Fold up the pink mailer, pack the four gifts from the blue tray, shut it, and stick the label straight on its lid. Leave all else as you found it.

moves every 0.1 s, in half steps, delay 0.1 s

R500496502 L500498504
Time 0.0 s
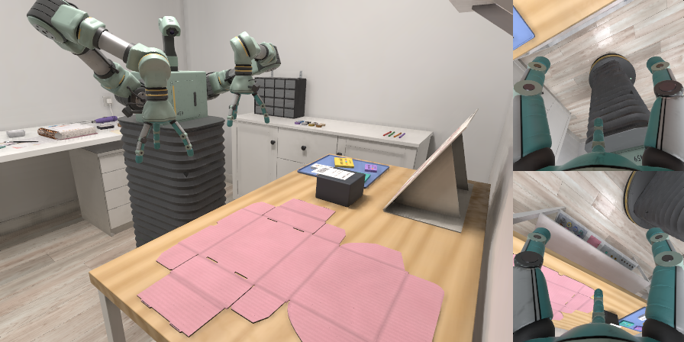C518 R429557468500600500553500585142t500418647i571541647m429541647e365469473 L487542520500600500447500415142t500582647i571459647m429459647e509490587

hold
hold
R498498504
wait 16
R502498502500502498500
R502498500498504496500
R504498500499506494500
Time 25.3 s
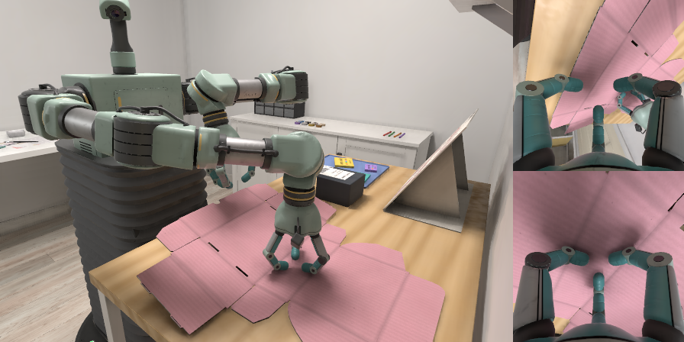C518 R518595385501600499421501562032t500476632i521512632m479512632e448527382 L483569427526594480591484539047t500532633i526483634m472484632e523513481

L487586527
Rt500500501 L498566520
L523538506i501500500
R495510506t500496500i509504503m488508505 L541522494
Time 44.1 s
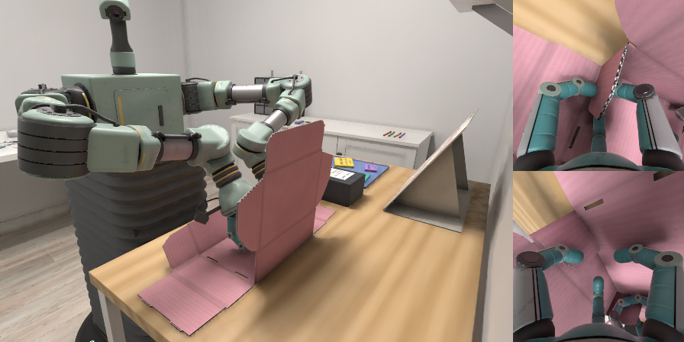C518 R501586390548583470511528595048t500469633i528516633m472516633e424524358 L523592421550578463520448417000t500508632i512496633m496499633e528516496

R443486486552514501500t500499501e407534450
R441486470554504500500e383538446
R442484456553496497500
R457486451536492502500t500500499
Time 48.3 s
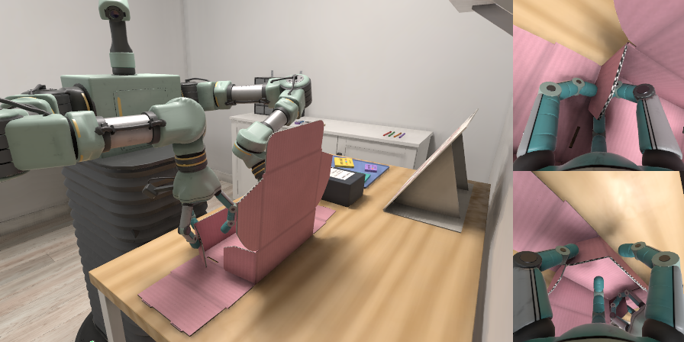C518 R474581395510599502522495597065t500460642i535520642m466520642e412521352 L523592421550578463520448417000t500508632i512496633m496499633e529516496

R551504550489492505500
R545500555493536505500
R541500555495568506500e575502548
R529500547500590502500i498499500e555512536
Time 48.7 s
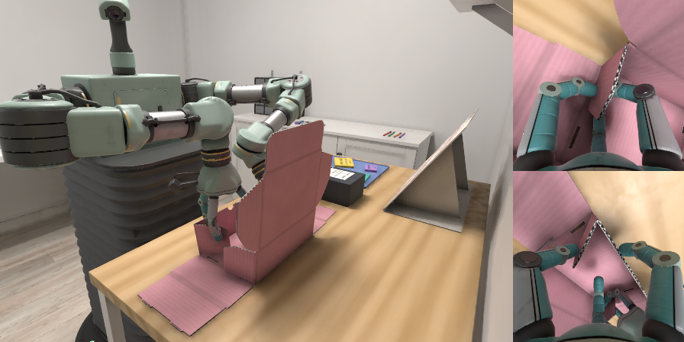C518 R482582404506600496532501595065t500459642i536520642m466520642e426520360 L523592421550578463520448417000t500508632i512496633m496499633e529516496

R520500536502592498500
R510498521504566496500i497500499
R503500508502528498500t500502499i496501499
R497498494500474500500i495501499
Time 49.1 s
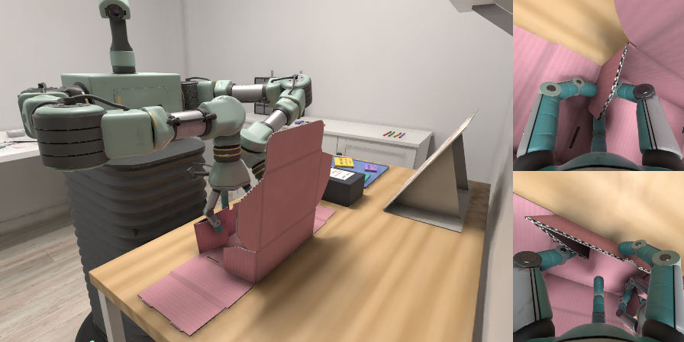C518 R484582408505600495568500573065t500459642i537519642m466520642e430522363 L523592421550578463520448417000t500508632i512496633m496499633e529516496

R490496481496434502500i495502499
R469488471498412500500
R449480469500412498500i496499499
R431476469504432496500
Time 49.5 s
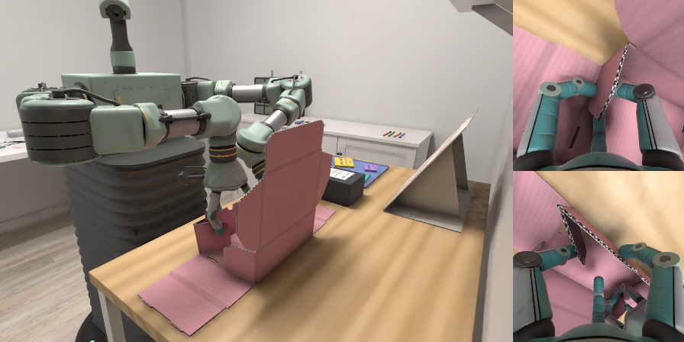C518 R480581405507600497530501595063t500461641i534522641m466520642e424518359 L523592421550578463520448417000t500508632i512496633m496499633e529516496

R426478472505456494500t500499500
R444486478504488496500t500499501
R467492487506510497500i501499501
R487498493506524499500i502499501
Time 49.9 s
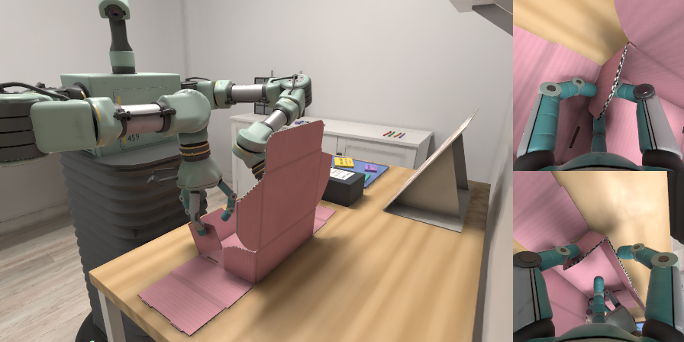C518 R470578400511599501515497599063t500460642i532520641m466520642e412517352 L523592421550578463520448417000t500508632i512496633m496499633e529516496

R490496495506528501500
R486478503504524500500
R477458512504516498500i501500500
R472444519502512498500
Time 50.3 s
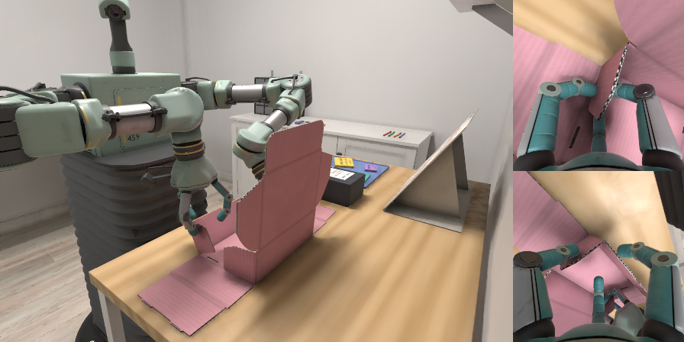C518 R467575400511599503529494595063t500460642i534520642m466520642e410517351 L523592421550578463520448417000t500508632i512496633m496499633e529516496

R470446513504512498500t500502498i497498495m503498495
R481470470508514499500t500506493i496498494m504497494
R492502421514516499500i496498494m504497494
R500524385518516500500i497498494m504498494
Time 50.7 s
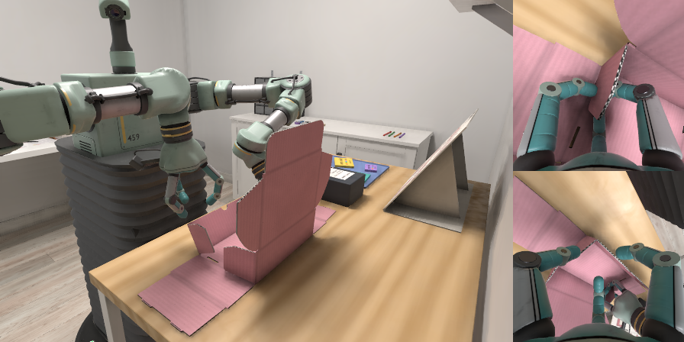C518 R464569399513599505536491593055t500464638i531518637m469518637e406515350 L523592421550578463520448417000t500508632i512496633m496499633e529516496

R499532375520516500500
R501532373518516498500t500500499
R499532377518518498500t500501498
R489536392514520497500t500502500i498499500m501499500
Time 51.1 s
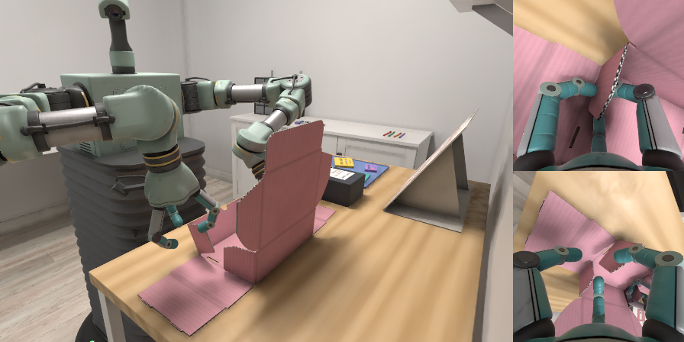C518 R464574377514598516545480587049t500466635i528516632m473516632e392521345 L523592421550578463520448417000t500508632i512496633m496499633e529516496

R479542409512522499500t500503501i494497498m505496498
R472546421510522499500t500501499i500500501m499500500
R471546429508520499500t500500499i501501501
R481530452504514498500t500500498i503502501m497502501
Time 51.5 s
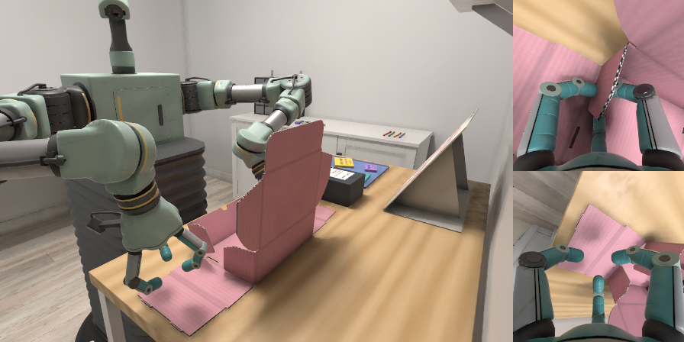C518 R461582361517596522555472579044t500468634i525515632m474515632e382526344 L523592421550578463520448417000t500508632i512496633m496499633e529516496

R490514477
Rt500500499
R500498502500500502500
hold
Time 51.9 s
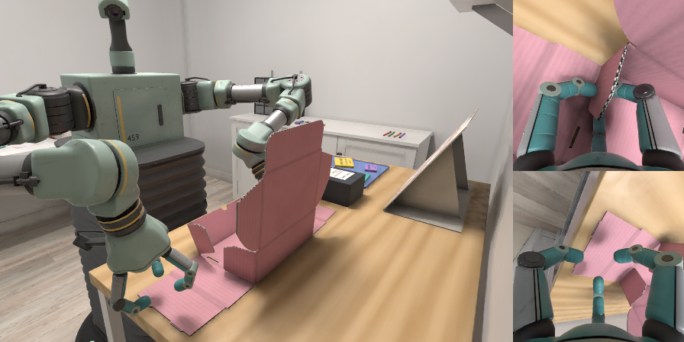C518 R459585356518596523559471576048t500468633i528516633m472516632e378529344 L523592421550578463520448417000t500508632i512496633m496499633e529516496

hold
R502520504
R503542506500502500500
R505550511
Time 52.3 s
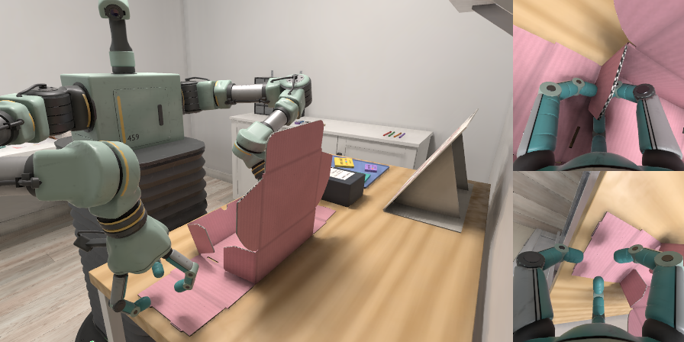C518 R459587356518596523559471576048t500468633i528516633m472516632e378529344 L523592421550578463520448417000t500508632i512496633m496499633e529516496

R507540511
R511522513
R510510515
R512500517
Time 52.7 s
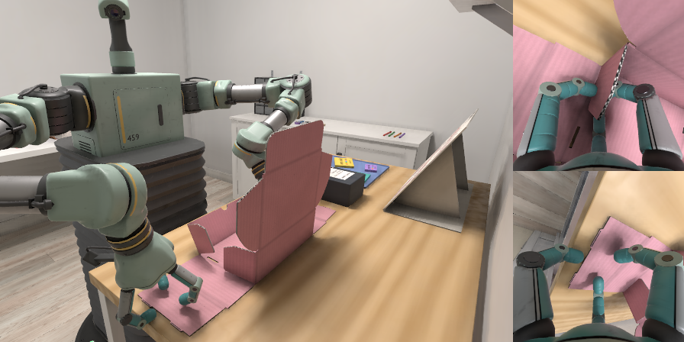C518 R460594358518596523560471575048t500469632i528516633m472516632e379533344 L523592421550578463520448417000t500508632i512496633m496499633e529516496

R512500517
R511500513
Rt500501501
R505498509
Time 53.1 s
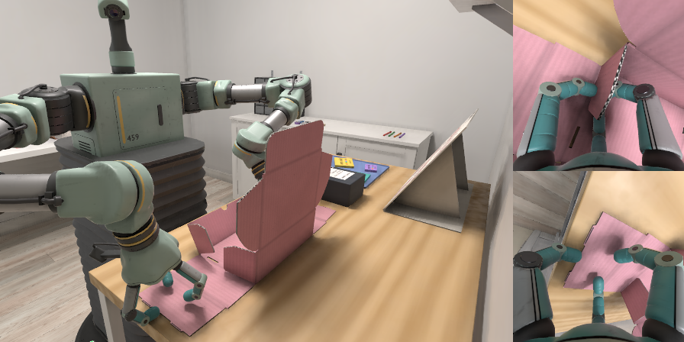C518 R461593359518596522560472575050t500465632i528516633m472516632e381533344 L523592421550578463520448417000t500508632i512496633m496499633e529516496

R505492507t500504500
R505486507t500505500
R505480507t500506500
R505472509504500496500
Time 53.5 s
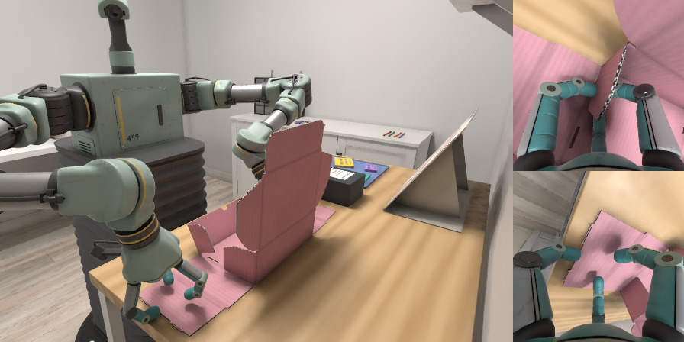C518 R462592360518596522560472575051t500464635i528516633m472516632e381533344 L523592421550578463520449417000t500508632i512496633m496499633e529516496

R505468509507498495500t500507499
R505474509507498495500t500508498
Rt500509497
Rt500510496
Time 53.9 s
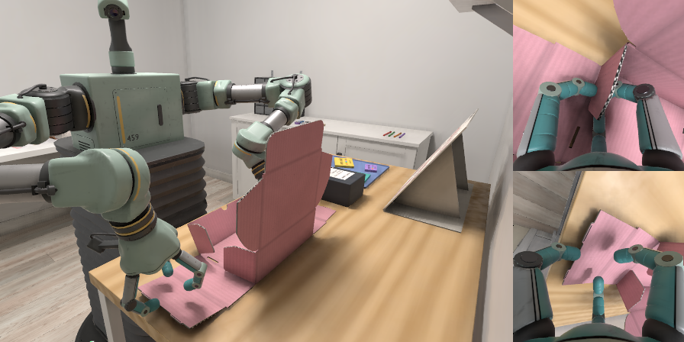C518 R462588360520595525559468574051t500464636i528516633m472516632e380532344 L523592421550578463520449417000t500508632i512496633m496499633e529516496

Rt500510496
Rt500510497
Rt500510498
R507494511
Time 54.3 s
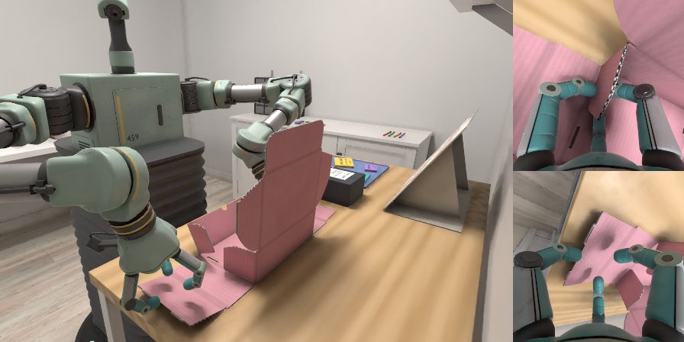C518 R462588360520595525559468574050t500466634i528516633m472516632e380531344 L523592421550578463520449417000t500508632i512496633m496499633e529516496

R510482515t500510498e512486499
R518466522t500510498e516480500
R525456531
R530452539t500511498
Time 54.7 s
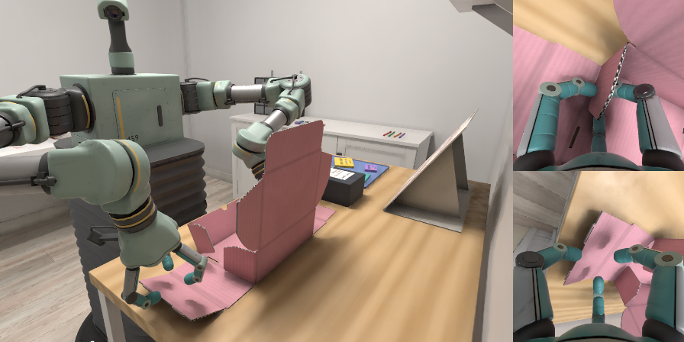C518 R463583361520595525559468574050t500466635i528516633m472516632e382528344 L523592421550578463520449417000t500508632i512496633m496499633e529516496

R534460544
R535470546t500510499
R532482542t500505501
R525488533t500500502
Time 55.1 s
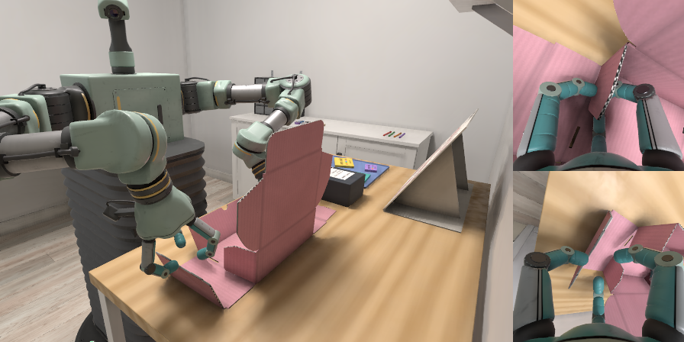C518 R468577368520595525559468575042t500477632i528516633m472516632e387525344 L523592421550578463520448417000t500508632i512496633m496499633e529516496

R505498507t500496503
R484510482t500495502
R470522465t500494502
R466532458t500493502
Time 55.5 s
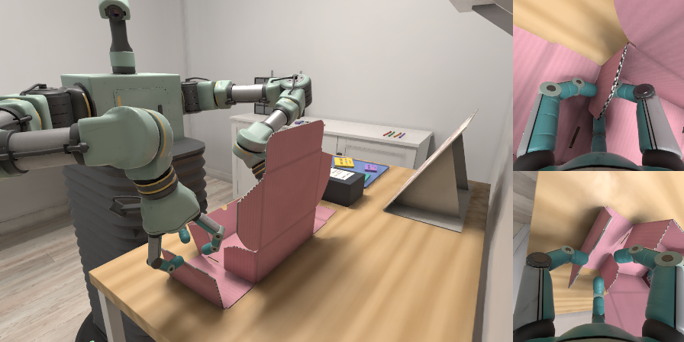C518 R467577366520595525559468574044t500474633i528516633m472516632e386526344 L523592421550578463520448417000t500508632i512496633m496499633e529516496

R466540460t500493502
R470546463
R479556466504500498500t500497501
R491558467507502495500t500500499
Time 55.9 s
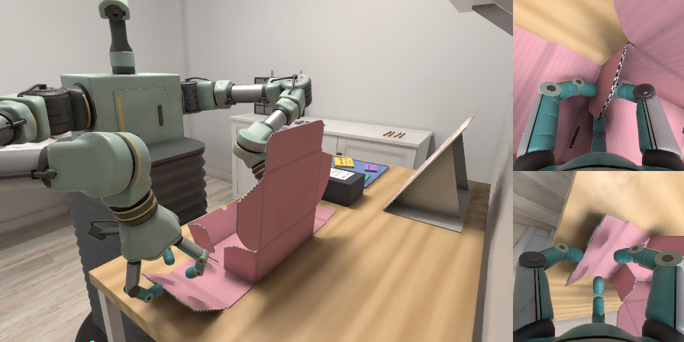C518 R462585359520594526558467574049t500467635i528516633m472516632e380530344 L523592421550578463520448417000t500508632i512496633m496499633e529516496

R500546480509500493500t500501498
R505526494507500493500
R511508511507500495500
R516500522504500496500
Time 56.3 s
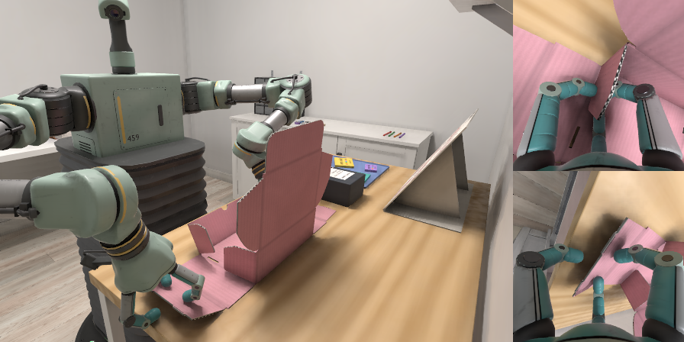C518 R462592357524592531557461572048t500468633i528516633m472516632e378534344 L523592421550578463520448417000t500508632i512496633m496499633e529516496

R523494531
R525490533500500498500t500500501
R525486531t500500499
R519484526500500498500t500499502i501501502m499501502
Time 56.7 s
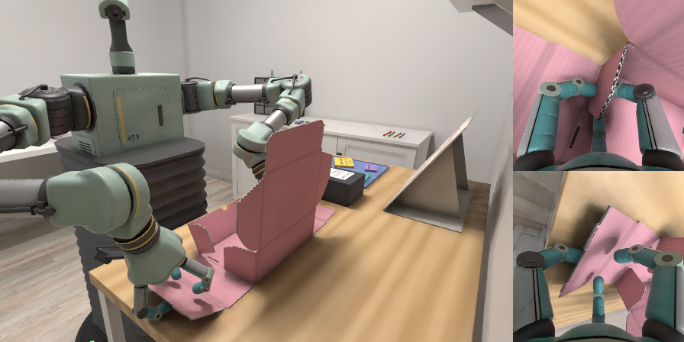C518 R466591362525592532557460572048t500468633i528516633m472516632e381535344 L523592421550578463520448417000t500508632i512496633m496499633e529516496

R516478524505496494500
R512474523509494489500t500498503i502501503m498501503
R509470525512492485500t500499501
R507472525512490483500t500498501i503501504m497501504
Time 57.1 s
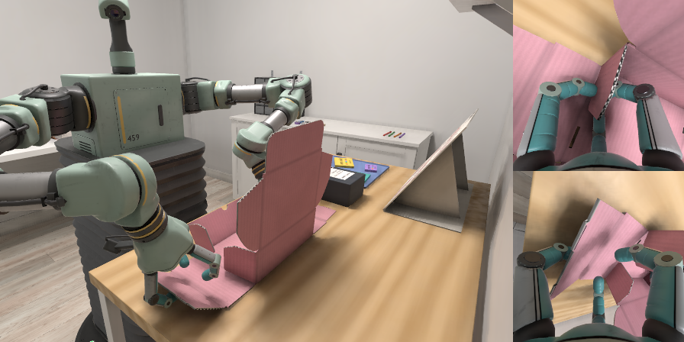C518 R469587366529589536552454572053t500466636i530517636m470517635e381535344 L523592421550578463520448417000t500508632i512496633m496499633e529516496

R503476526512486479500t500497502
R499482524513484475500i503501504m497501504
R498486524515482473500t500498502i502501503m498501503
R499486524513482471500t500502499i502501503m498502503
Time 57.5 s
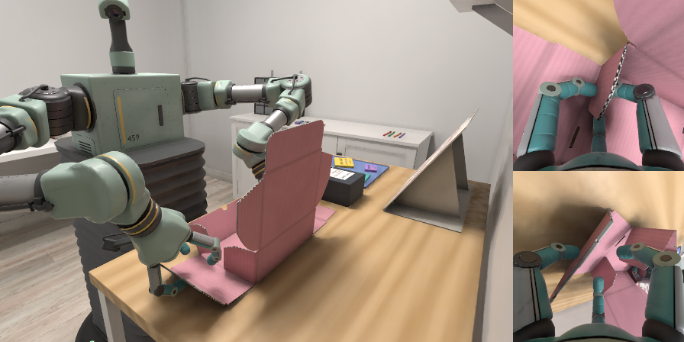C518 R469583370536582544540444572060t500462638i533519639m467519639e379537344 L523592421550578463520448417000t500508632i512496633m496499633e529516496

R499488528509480473500t500502501i503502504m497502504
R497490532505480474500t500504499
R496492534503480474500t500500505i503502505m497502505
R496492534503480474500t500503504i501501503m499501503
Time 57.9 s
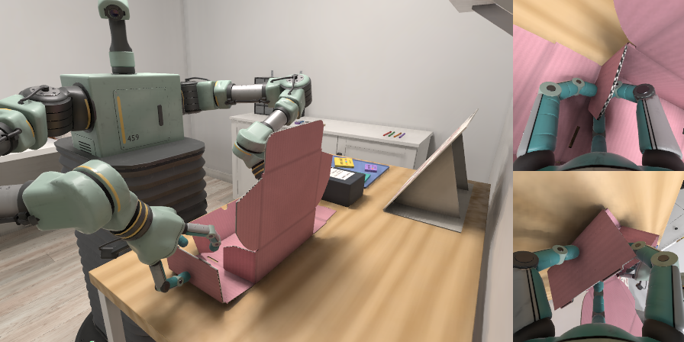C518 R469581374543573553522435573066t500461639i536521644m464521643e374541345 L523592421550578463520449417000t500508632i512496633m496499633e529516496

R496486534505482474500t500499505i504502502m496502502
R496478534504482476500t500504503i501501501m499501501
R498470534506484477500t500502503i505503500m495503501
R499470532506484479500t500507502i502501500m498501500
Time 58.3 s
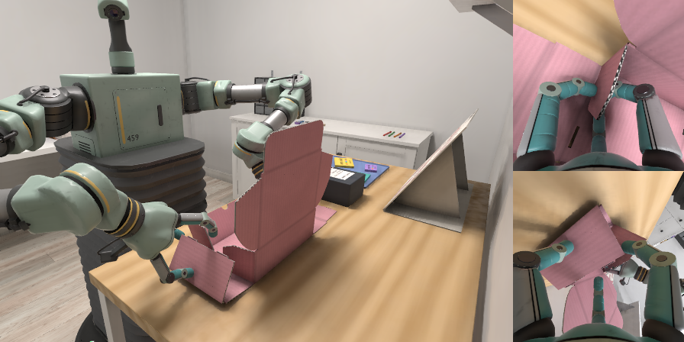C518 R467578379548566558504432573077t500453645i540523647m461523646e370543345 L523592421550578463519449416000t500508632i512496633m496499633e529516496

R501472524510490481500t500499502i505503500m495503500
R502474520512494485500t500499501i502501500m498501500
R504476519511498487500t500493501i505503500m495503500
R506478519511498489500t500496500i501501500m498501500
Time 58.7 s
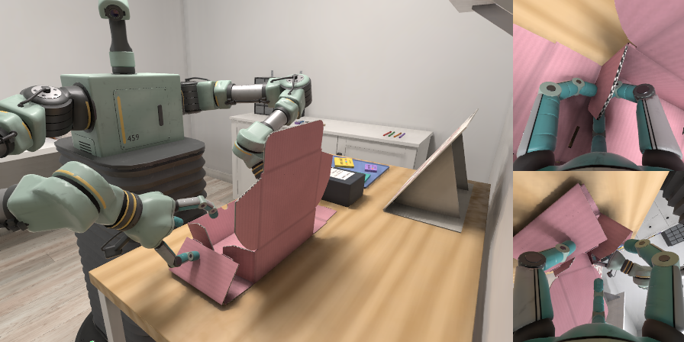C518 R467572383551556565492428569083t500452647i544525647m456525647e367545346 L523592421550578463520448417000t500508632i512496633m496499633e529516496

R506476517511498489500t500490500i505503500m495503500
R506478517511498491500t500492499
R505484511509500493500t500492499
R503492508504500496500
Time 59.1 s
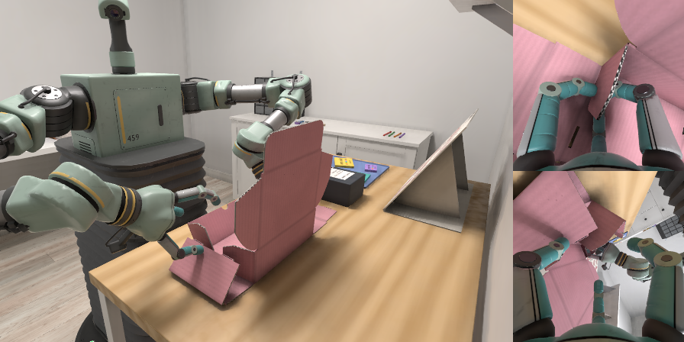C518 R468568386554549568487425565097t500442647i548528647m452528647e367547346 L523592421550578463520448417000t500508632i512496633m496499633e529516496

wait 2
Rt500501500
R500500500t500502500
R491504489495500506500
R482508478489502511500t500503500
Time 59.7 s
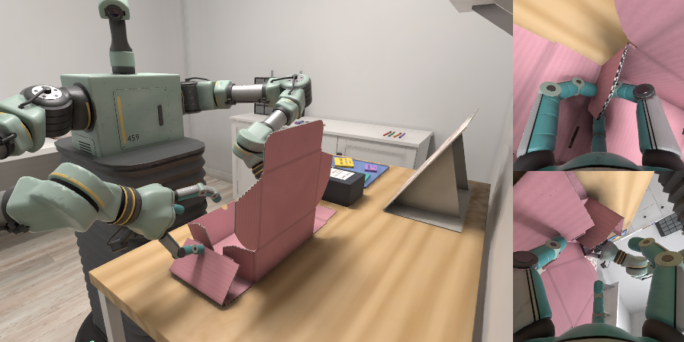C518 R468568386554549568487424564098t500441646i549528647m452528647e366547346 L523592421550578463520448417000t500508632i512496633m496499633e529516496

R473510469486504515500
R472512465484504516500
R464522456479506524500t500501501
R465532452475506530500
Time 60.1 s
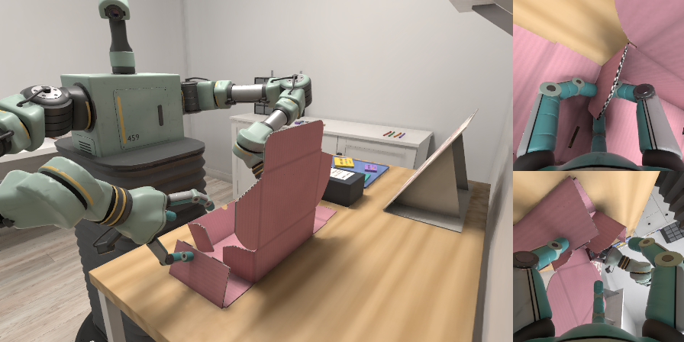C518 R464570381552558563494429570097t500443646i549528647m452528647e364543346 L523592421550578463520448417000t500508632i512496633m496499633e529516496

R479540470477506528500
R499540494482504520500
R513540513484502516500
R516538518486502515500
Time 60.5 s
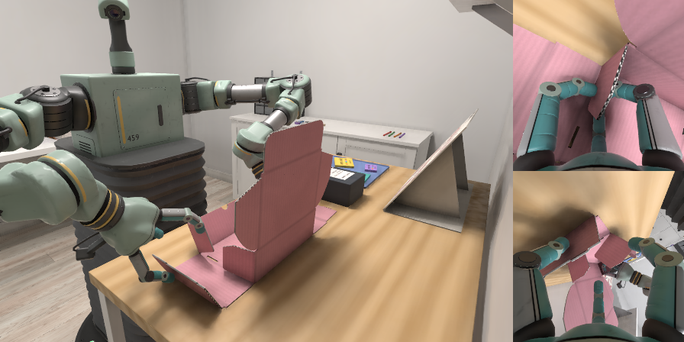C518 R460577375543573553507439579096t500444647i549528647m452528647e364539345 L523592421550578463520448417000t500508632i512496633m496499633e529516496

R512526515489500509500
R507512509
hold
hold
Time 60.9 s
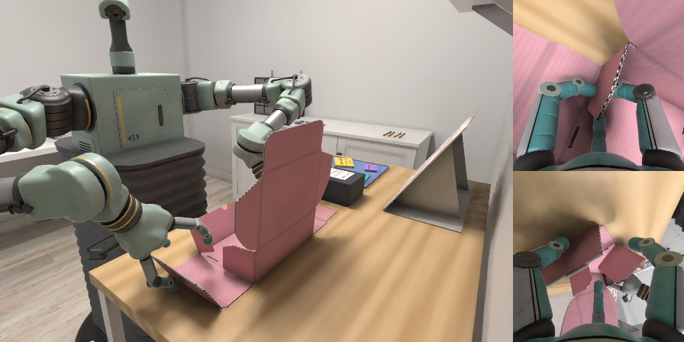C518 R462583377539579548510445583096t500444647i549528647m452528647e369540345 L523592421550578463520448417000t500508632i512496633m496499633e529516496

R505504509
R510510515502500502500
R514510518
R512506515
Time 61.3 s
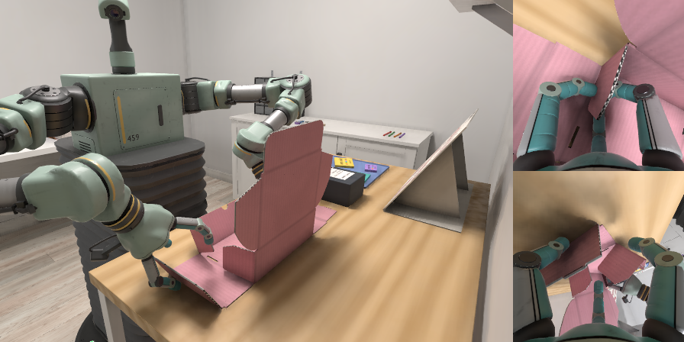C518 R463584378539579548511445583096t500444647i549528647m452528647e370541345 L523592421550578463520448417000t500508632i512496633m496499633e529516496

R512502515
R512502517t500499499
hold
hold
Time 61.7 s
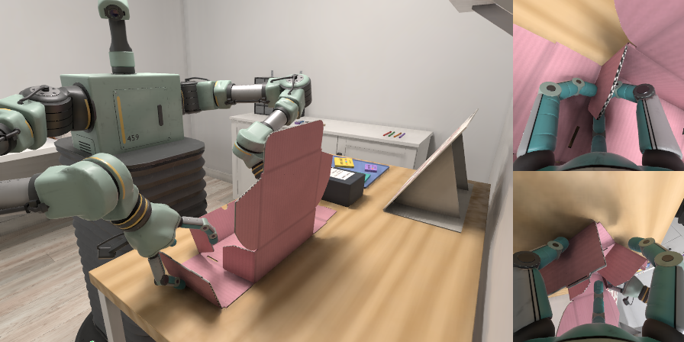C518 R465584380538579547512445583098t500442646i549528647m452528647e373541345 L523592421550578463519448417000t500508632i512496633m496499633e529516496

hold
Rt500503501
hold
hold
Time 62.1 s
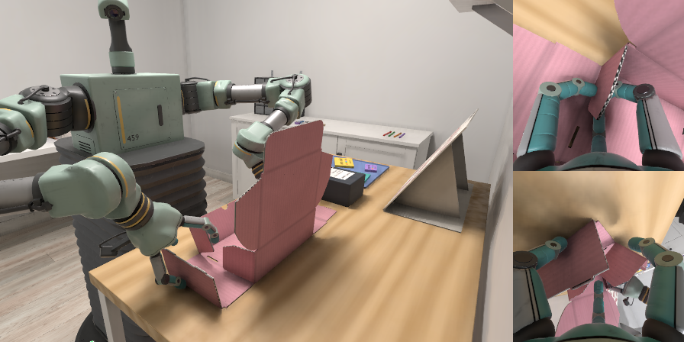C518 R465584380538580547512445583098t500442646i549528647m452528647e373541345 L523592421550578463519448417000t500508632i512496633m496499633e529516496

R503496506505498494500t500504501
R502490504507498493500
R502484504511498491500
R502478504511496489500t500505501
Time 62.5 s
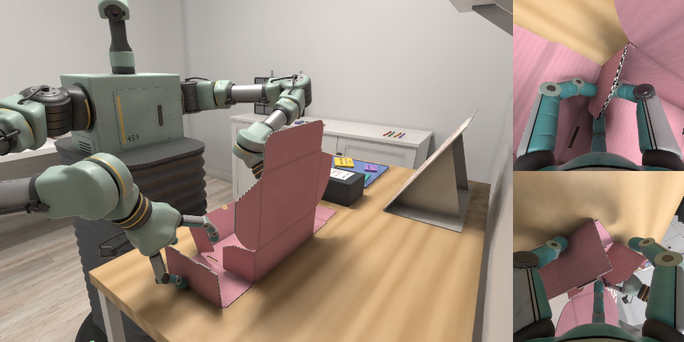C518 R465583380540578548511444582098t500441647i549528647m452528647e372541345 L523592421550578463520449417000t500508632i512496633m496499633e529516496

R502470504513496487500
R501462506514496483500t500506501
R505456509516496482500e484500500
R507454511518496480500t500507500
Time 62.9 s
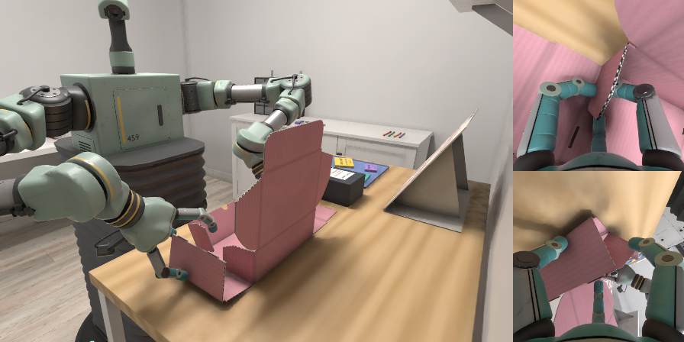C518 R464577380545570555505436577098t500441647i549528647m452528647e368542345 L523592421550578463520449417000t500508632i512496633m496499633e529516496

R510452515520496478500
R512452519521496476500
R517454526523494474500t500507500
R519460530525494474500
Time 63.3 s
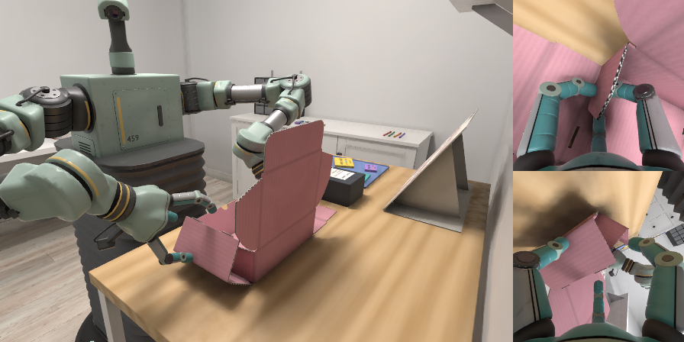C518 R466568382553557563495428570096t500445647i549528647m452528647e366543346 L523592421550578463519448417000t500508632i512496633m496499633e529516496

R516474524520496482500
R508488515
Rt500501500
R501498506502498498500t500499500
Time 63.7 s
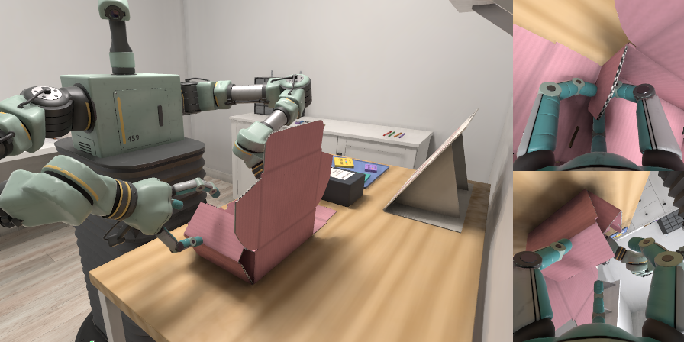C518 R468565385556548568488424564094t500448647i549528647m452528647e366545346 L523592421550578463520448417000t500508632i512496633m496499633e529516496

Rt500498500
Rt500498500
R502500504502500498500t500497500
R502498504509500495500t500497500
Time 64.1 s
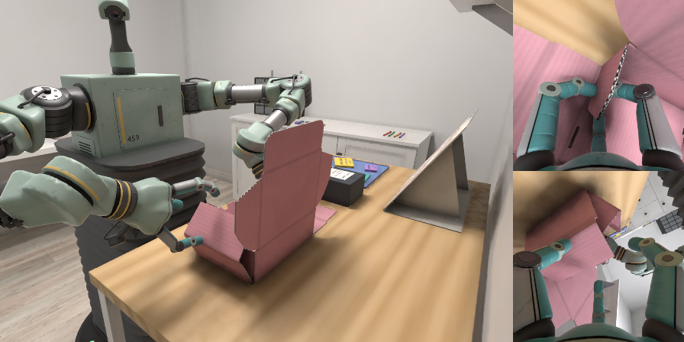C518 R468565385556547568488424563094t500447646i549528647m452528647e366546346 L523592421550578463520448417000t500508632i512496633m496499633e529516496

R502498502515498490500t500496500
R502498502520498486500
R502498502520498482500t500496500
R500498504522500482500
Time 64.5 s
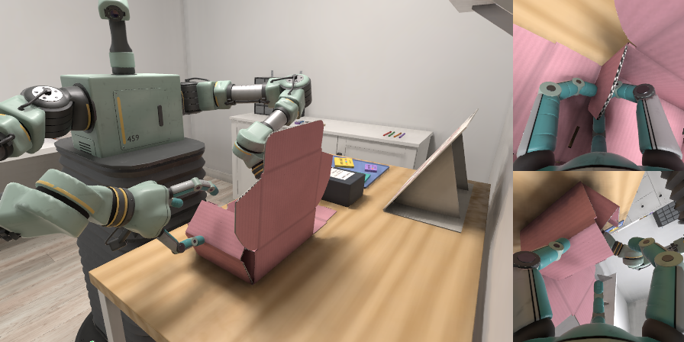C518 R468564385559537572482419556096t500445646i549528647m452528647e364550347 L523592421550578463520448417000t500508632i512496633m496499633e529516496

R500500502522500482500
R498500502522500484500
R500500502520498484500
R500506504511498487500
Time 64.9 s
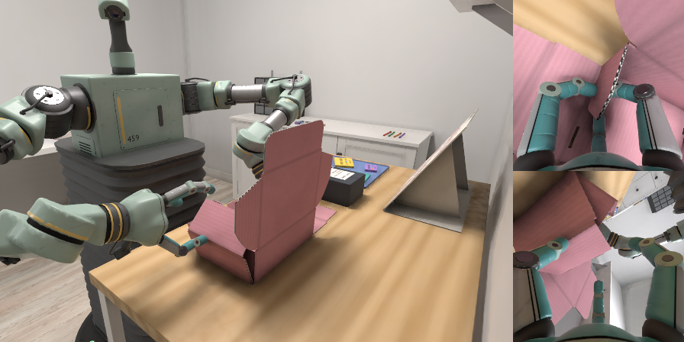C518 R468564385562523575474415547097t500443646i549528647m452528647e362554349 L523592421550578463520448417000t500508632i512496633m496499633e529516496

R499512508503498492500t500499501
R499516508
R499516508496498498500
R501512506
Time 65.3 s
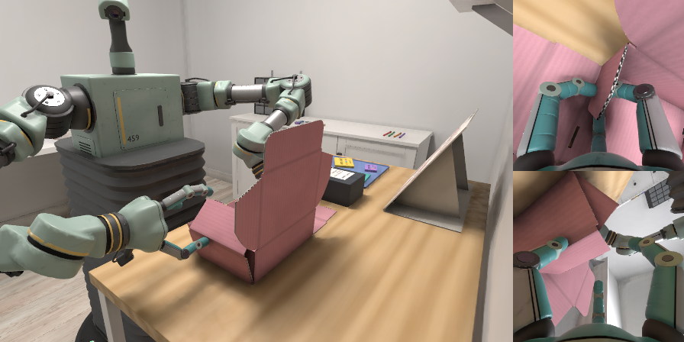C518 R467566386562519576470416545098t500442647i549528647m452528647e361558351 L523592421550578463520448417000t500508632i512496633m496499633e529516496

hold
Rt500501500
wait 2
R499506508490496495500t500501499
R499514512481490492500
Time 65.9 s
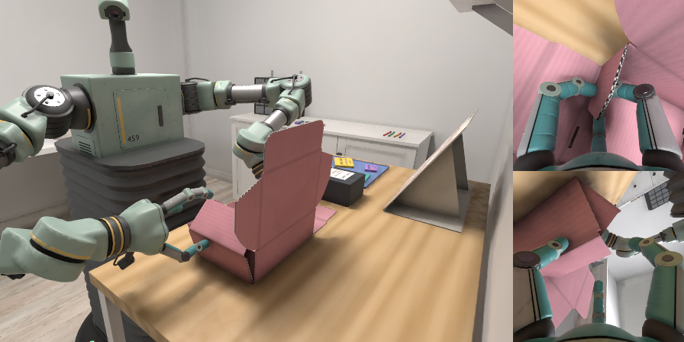C518 R467567386562519576469416546097t500443647i549528647m452528647e362558351 L523592421550578463520448417000t500508632i512496633m496499633e529516496

R496520516473486489500
R498520518471484489500t500501500
R496522520469490489500
R496522522467496487500
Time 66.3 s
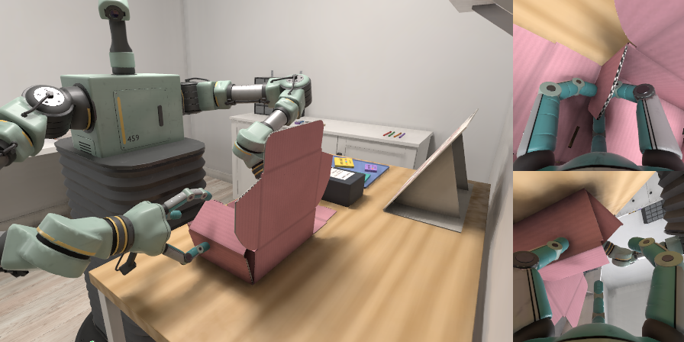C518 R467571389557527577460427555097t500444646i549528647m452528647e363557350 L523592421550578463520448417000t500508632i512496633m496499633e529516496

R496524522467500487500
R496524522469504489500
R502518518478512496500
R506510515490522501500t500500501
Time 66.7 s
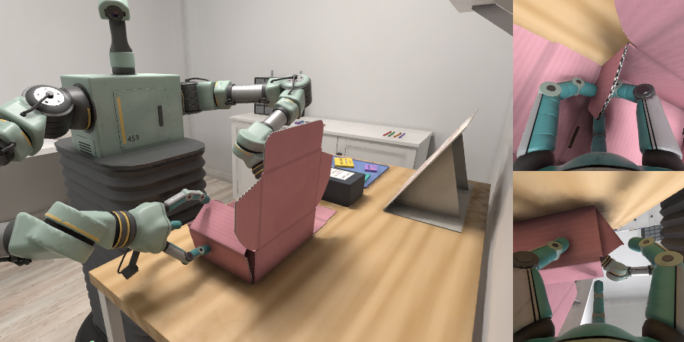C518 R466576392560537570455443569097t500444646i549528647m452528647e360556350 L523592421550578463520448417000t500508632i512496633m496499633e529516496

R511506513499528506500
R513504513505532509500
R515504512505532509500m499500500
R515502510503530508500
